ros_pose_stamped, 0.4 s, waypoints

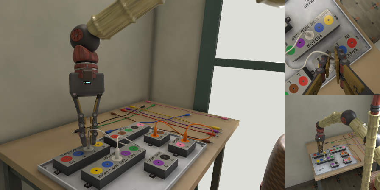R 562 436 67, -27 14 -95, 47 88 -1, 10. Camera 107 737 316, 65 -73 -22, -74 -67 6
pose: {position: {x: 0.5618, y: 0.4361, z: 0.0671}, orientation: {x: -0.239, y: -0.959, z: -0.034, w: 0.150}}
gripper: {position: 0.0095}

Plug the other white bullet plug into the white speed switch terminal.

pose: {position: {x: 0.5631, y: 0.4342, z: 0.0602}, orientation: {x: -0.236, y: -0.954, z: -0.048, w: 0.180}}
gripper: {position: 0.0000}
